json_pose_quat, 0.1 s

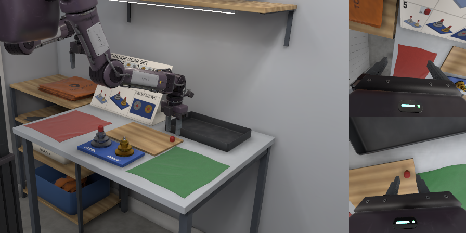R 524 -331 61, 0 0 -100, -25 -97 0, 44. L 590 212 231, 0 0 -100, 0 -100 0, 110. Base. Camera -752 -1012 674, 83 44 -36, 48 -87 5
{"right": {"position": [0.524, -0.331, 0.061], "rotation": [0.001, -0.992, 0.125, -0.001], "gripper": 0.044}, "left": {"position": [0.590, 0.212, 0.231], "rotation": [0.000, -1.000, 0.000, 0.001], "gripper": 0.110}, "base": [0.000, 0.000, 0.000]}

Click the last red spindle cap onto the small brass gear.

{"right": {"position": [0.525, -0.330, 0.053], "rotation": [0.001, -0.992, 0.125, 0.000]}}
